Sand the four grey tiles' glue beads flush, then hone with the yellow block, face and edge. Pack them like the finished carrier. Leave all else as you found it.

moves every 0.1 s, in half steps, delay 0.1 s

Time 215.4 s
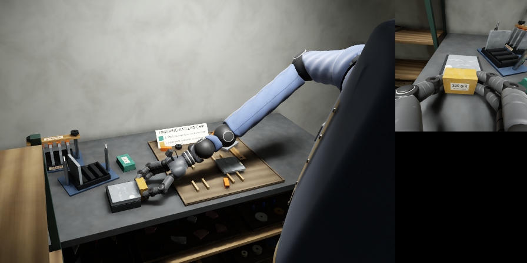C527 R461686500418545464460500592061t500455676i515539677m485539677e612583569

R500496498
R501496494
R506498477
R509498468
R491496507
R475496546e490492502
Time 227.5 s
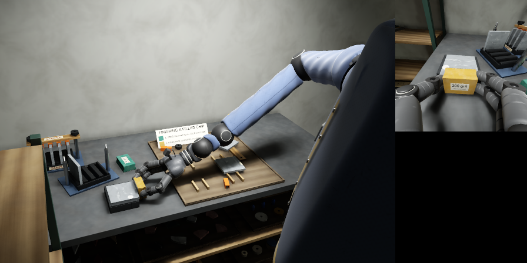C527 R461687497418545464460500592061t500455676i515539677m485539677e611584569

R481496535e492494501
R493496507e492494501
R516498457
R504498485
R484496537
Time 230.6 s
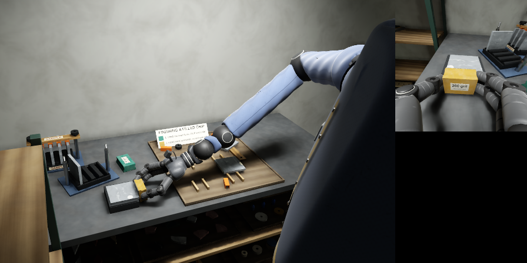C527 R460687498418545465460500592061t500455676i515539677m485539677e610584569

R493496505e498500500
R512498458e500508498
R502498486e498504498
R481496531e494496501
R493496505e498504498
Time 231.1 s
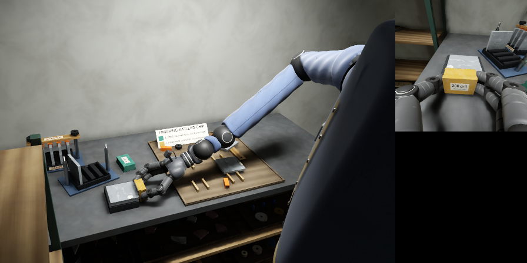C527 R459686501418545464460500592061t500455676i515539677m485539677e610583569

R512498458e502510498
R501498484e498506498
R481496533e494496501
R491496505e498500500
R514498457e500508498
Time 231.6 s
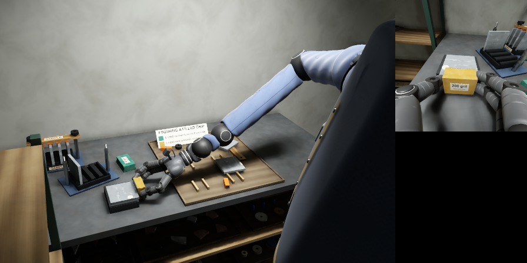C527 R459687499418545464460500592061t500455676i515539677m485539677e610583569

R501498484e498506498
R481496533e494496501
R491496505t500522496i500485497e496498501
R513498455
R501498484
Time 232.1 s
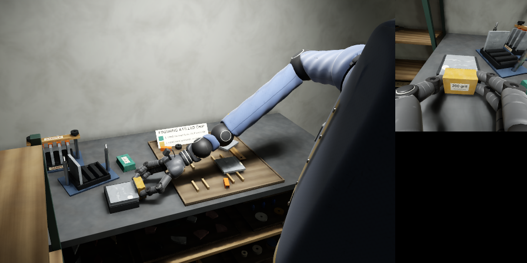C527 R460687498418545465461500592061t500456676i515540677m485540677e610584569

R481496533i500483497m500483496
R491496505
R511498456e498506498
R501498484e494502499
R479496534e492494501
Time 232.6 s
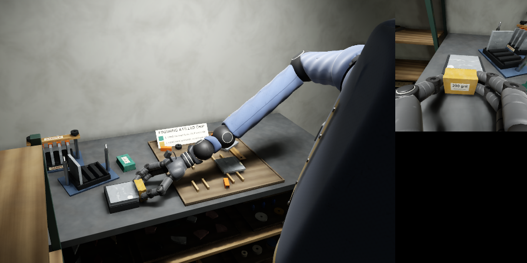C527 R460687498418545465460500592061t500455676i515539677m485539677e610584569

R491496505e496500501
R512498458e502510498
R501498484e498506498
R481496531e494496501
R491496505e498500500
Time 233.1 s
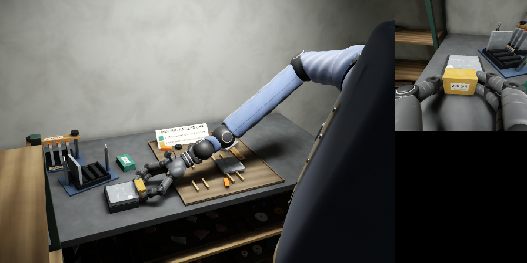C527 R459686501418545464460500592061t500455676i515539677m485539677e610583569

R512498458e502510498
R501498484e498506498
R481498531e494498501
R491498505e498500500
R513498453e500508498
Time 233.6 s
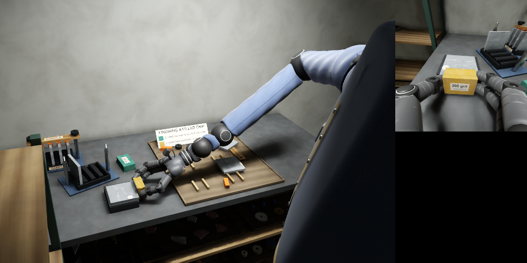C527 R459686501418545464460500592061t500455676i515539677m485539677e610583569

R509498464
R493498505
R486498516
hold
hold
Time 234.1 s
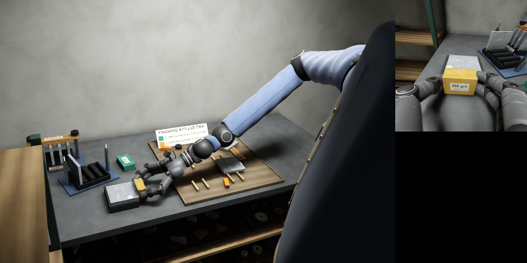C527 R459686499418545464460500592061t500455676i515539677m485539677e610583569

hold
R517488507
R537478516504500501500
R536474513527488506500
R521474503552472508500e513460508
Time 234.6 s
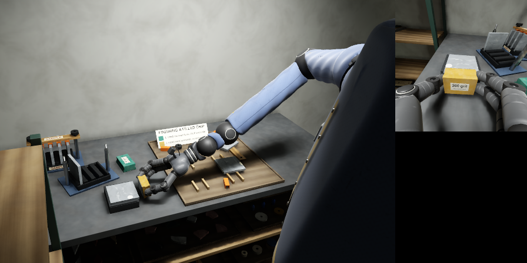C527 R465683502419547465455486588061t500455676i515539677m485539677e616580570

R504476497570458509500e489454510
R495482495581450512500e473456508
R489482492585444511500e463458508
R486482490583442511500e457458507
R487480492580438510500e450452506
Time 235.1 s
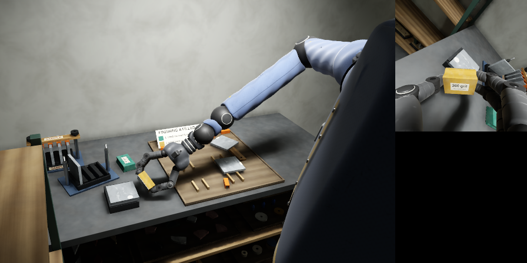C527 R464679501429563469430433525061t500455676i515539677m485539677e609568572

R484480490578436508500e442452503
R484480488576434506500e438450502
R484480488572430507500e433446498
R484480490570426505500e428440495
R484482488567424504500m500485498e424442492
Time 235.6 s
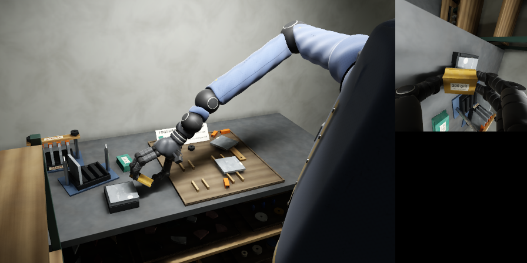C527 R460675500440576474446438443061t500455676i515539677m485539677e592554572

R484482488563424502500e432460490
R484482488561420501500
R484480488559418501500
R484482488555418500500
R486484490544430497500e441474483
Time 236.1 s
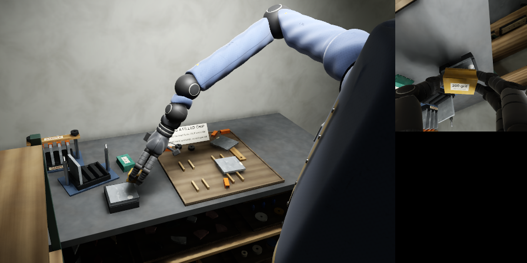C527 R456671498457588481518488402061t500455676i515539677m485539678e573541568

R489486492532446497500e466498491
R495492495520466499500e481502495
R497494496510484498500e483496495
R499496496504494499500
hold
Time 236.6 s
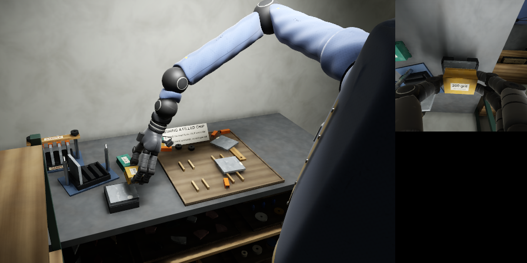C527 R455670497462591483540500408061t500455676i515539677m485539678e567539566

hold
hold
hold
R502520500502500498500
R502544502501500496500
R502550502501500496500e481524495
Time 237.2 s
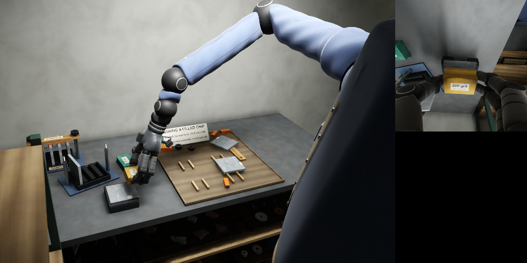C527 R455675497464592484540499408061t500455676i515539677m485539678e565542565

R502544500503500495500
R502532498
R504520497
R504510497
hold
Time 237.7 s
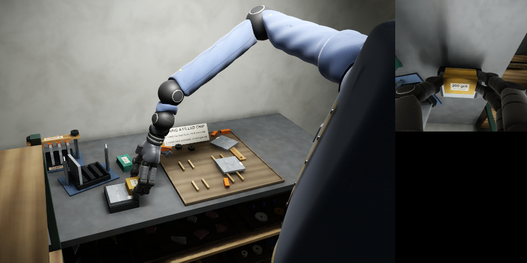C527 R455682498465593485540500408061t500455676i515539677m485539677e561545564

hold
hold
R510504476
R517506465
R499506506
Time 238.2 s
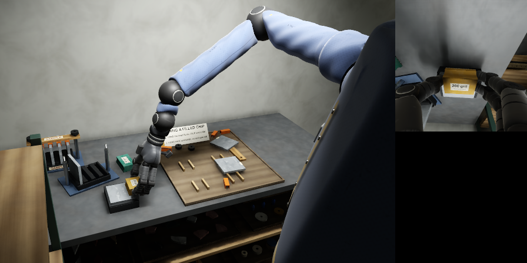C527 R456682495465592485540500408061t500455676i515539677m485539677e561546564

R479504550e507500503
R496504513e500500500
R520506456e491508497
R508504485e500508500
R485504537e509504503
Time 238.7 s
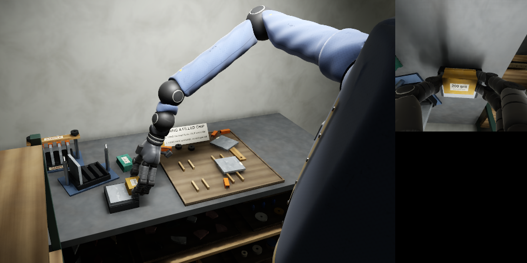C527 R456682497465593485540500408061t500455676i515539677m485539677e561545564

R497504509e504506501
R520504456m500483497e491510497
R506506485e498506500
R484504539e511504504
R497506509e504504501
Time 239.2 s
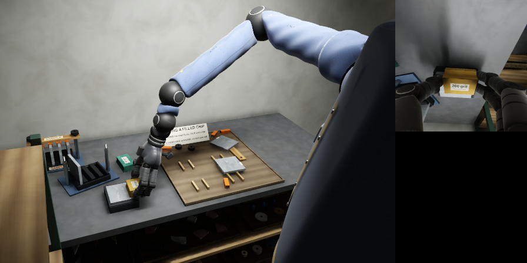C527 R454683500465593485540500408061t500456676i515539677m485539678e561545565

R523504452e491512497
R508504485e496508499
R484504539e504504501
R497504509e504508501
R520504456e491508497
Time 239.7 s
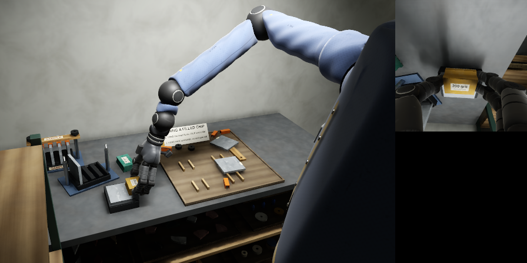C527 R454682500465593485540500408061t500455676i515539677m485539678e561546564

R508504485e498508500
R485504537e507506503
R497504509e500506500
R521504454e491510497
R508504485e496508499
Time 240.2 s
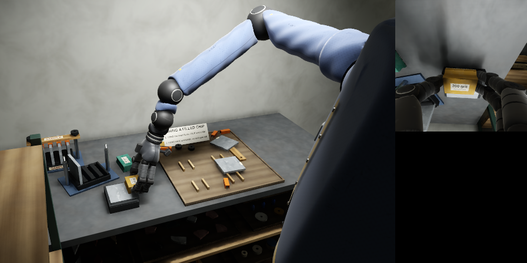C527 R455683498465593485540500408061t500455676i515539677m485539678e561546564

R484504539e507506503
R497504509e504508501
R519506454e491510497
R508504485e500504500
R485504537
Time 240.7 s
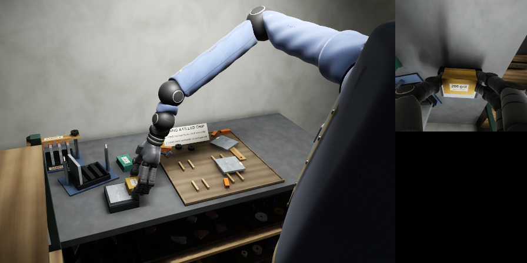C527 R456683495465593485540500408061t500454676i515538677m485538677e561545564

R497504509
R520504456
R508504485
R486504539e504502501
R497504509e500500500
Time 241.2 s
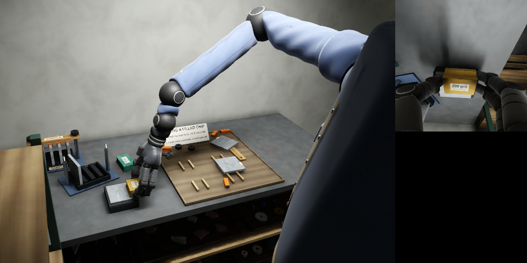C527 R454683500465593485540500408061t500455676i515539677m485539678e562546565

R519504454e491508497
R508504485e496508499
R484504539e507504503
R497504509e502510502
R519504454e491510497
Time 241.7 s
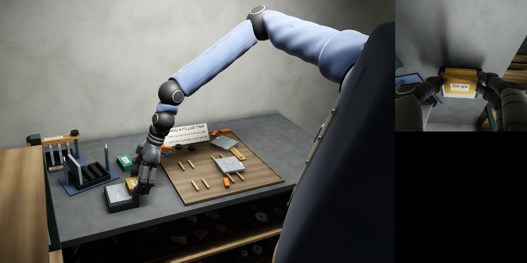C527 R454682501465593485540500408061t500455676i515539677m485539678e561545564

R508504485e500508500
R482504543e509504503
R489504530e504504501
R508504485e500504500
R514504472
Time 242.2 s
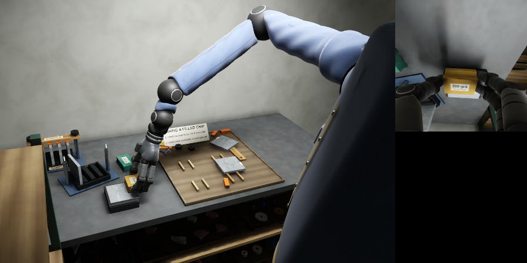C527 R454683500465593485540500408061t500455676i515539677m485539678e561545564

hold
hold
hold
R501478494
R501452492
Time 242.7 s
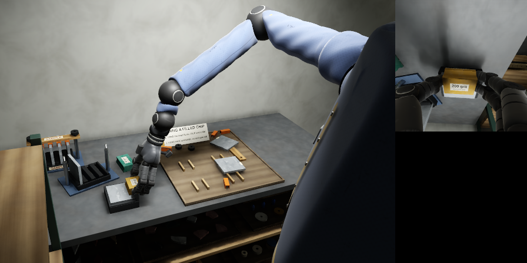C527 R455681498465593485540500408061t500455676i515539677m485539678e561545564

R499440494
R499446494e508470501
R499462496
R499480496
hold
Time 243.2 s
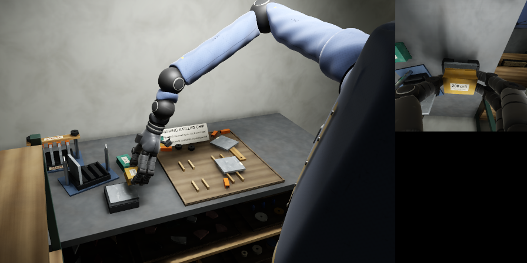C527 R455670497465593485540500408061t500455676i515539677m485539678e563538565

R500494498
hold
hold
hold
R491482495500494500500
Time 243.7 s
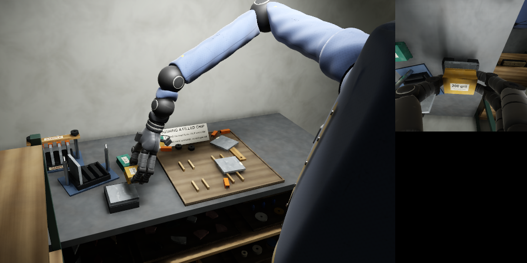C527 R454670497466593485540500408061t500455676i515539677m485539678e563538565

R476472490502484498500
R442492479503462495500
R410524469503442495500e392500454
R391538464503432495500e371504439
R390540467502430498500e374530435
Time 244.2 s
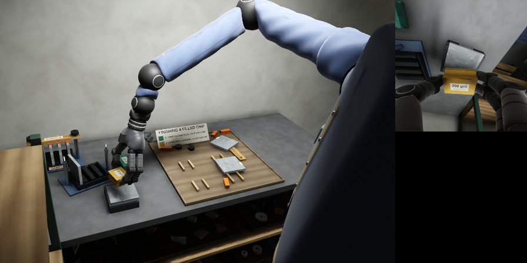C527 R437672492477594475573499431061t500455676i515539677m485539678e542536555

R391538464498430502500e387558437
R400536467497432505500e397582435
R416536471497440505500e406580432
R438538477495454505500
R461534486497474505500
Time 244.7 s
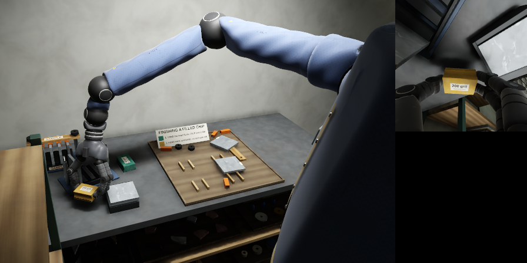C527 R411684483495592461599499486061t500455676i515539677m485539678e515552537

R481526493
R497532494502500502500
R502530498
R500520498
hold
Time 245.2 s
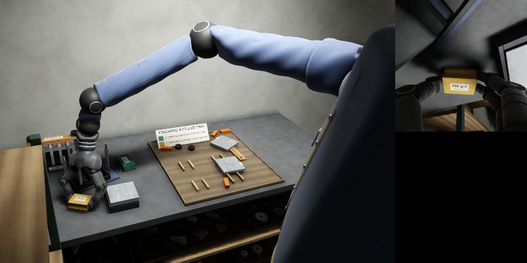C527 R410691483495592461599500487061t500455676i515539677m485539678e511557533

hold
hold
Rt500511499i500492499m500492499
Rt500499500i500499500m500499500
Rt500499500i500501500m500501500
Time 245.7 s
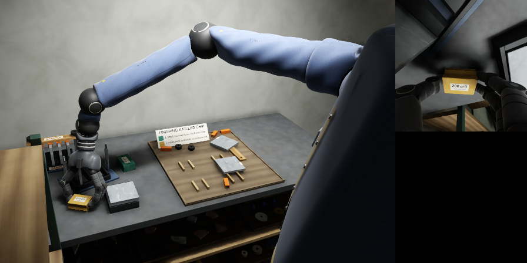C527 R409691483495592462599500487063t500453676i515539677m485539678e511557532

Rt500498500i500503500m500503500
Rt500498500i500504501m500504500
Rt500494500i500511501m500511500
Rt500485500i500522501m500518500
Rt500479499i500530500m500519500
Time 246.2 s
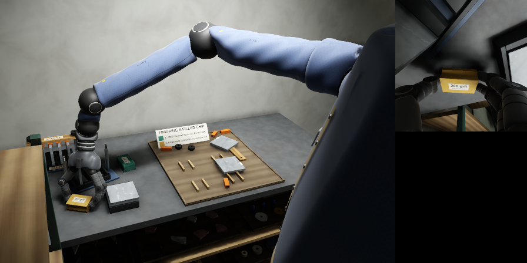C527 R409691483495592462599500487088t500441677i515550677m485554678e511557533

Rt500488500i500530500
Rt500498500i500523499
Ri500518498
hold
hold
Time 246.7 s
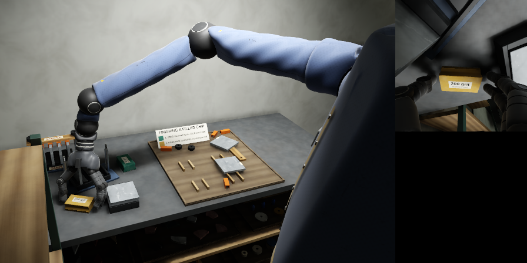C527 R409691483496592462599499487106t500435676i515565678m485563678e510557532

hold
Ri500512498
hold
Ri500511498
hold
Ri500510497
hold
Ri500509498
Ri500509498
R509488503
R509464509
R510442515i500508498
R506434513
R504450510i500495501
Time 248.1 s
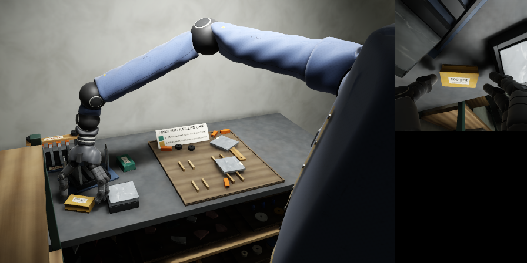C527 R410681486495592462599500487110t500435676i515573676m485563678e514551536

R500476502i500492502
Ri500492502
R499500496
Ri500497500
R504482497498512498500t500506500i500492500m500492500
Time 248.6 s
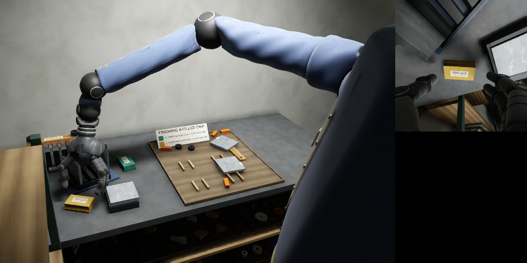C527 R410679486495592462599500487106t500435676i515564678m485563678e514549536

R506456499495538497500t500510500i500488500m500488500
R514440502493562493500t500510500i500488500m500488500
R531434505489580492500t500508500i500488500m500488500e590514569
R544440509482586491500t500505500i500488500m500488500e605524575
R561456515476584492500t500505500i500488500m500488500e621538574
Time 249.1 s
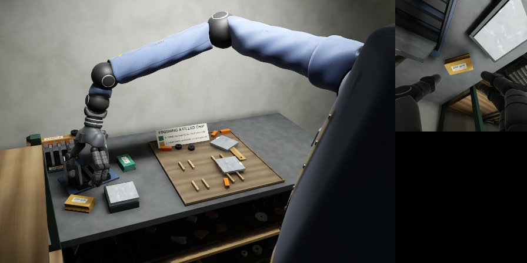C527 R415664488478590462575491434078t500447676i515548678m485547678e535551552

R576474519474582492500t500508500i500488500m500488500e627546571
R586488521472578490500t500512500i500489500m500495500e631538561
R591494522468574491500t500512500i500495500m500495500e640540553
R595498524465574493500t500511500i500496500m500496500e647544546
R599506525461576494500t500505499i500494499m500492499e658550538
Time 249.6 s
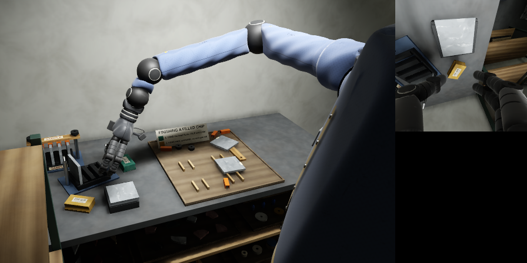C527 R435661494459584464517468407054t500460677i515535678m485536678e572561568

R599502525457576495500t500502500i500498500m500498500e656544526
R594518522448580494500t500506499i500495499m500496499e656550516
R582538520440584493500t500502500i500501500m500502500e647556505
R557562513439578495500e615562496
R525578504445564498500t500499501
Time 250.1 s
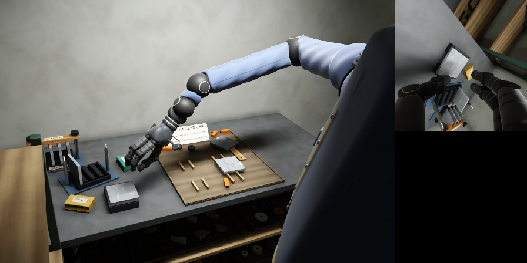C527 R459666500437571468452432444043t500466676i515531678m485532678e609574571

R499578496464542500500
R489564492484518500500
R489542492
R495522495
R499506496
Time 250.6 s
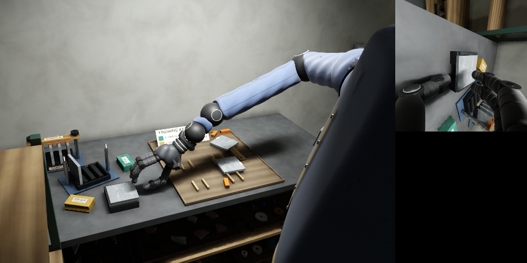C527 R458683500430565470440424475045t500465677i515533678m485533678e611585569

R501500496
R499498496500500500500
hold
R500498498
hold
